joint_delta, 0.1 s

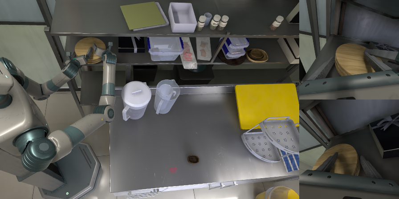R joints 53 -14 -51 67 -122 53 9, 652 374 364, 17 85 -49, 75 -44 -49, 91. L joints 7 14 -15 137 132 100 66, 527 406 366, 59 73 -35, 80 -47 38, 123. Torso joints 922. Camera 249 -605 1523, 35 34 -87, 82 -56 11

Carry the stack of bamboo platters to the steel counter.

R498491506498535510494496 L496507502504521464521495
